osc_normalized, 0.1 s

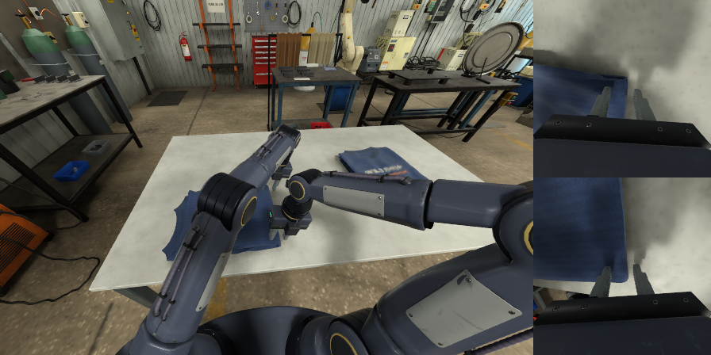R 331 -76 829, 0 26 -97, 4 -97 -26, 36. L 543 -67 830, -1 26 -97, 3 -97 -26, 37. Base. Camera 55 -10 1338, 73 -7 -68, -10 -99 0

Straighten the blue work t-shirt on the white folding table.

[-0.002, 0.000, -0.013, 0.000, 0.000, 0.000, 0.35, 0.000, 0.008, -0.024, 0.000, 0.000, 0.000, 0.32, 0.000, 0.000, 0.000]
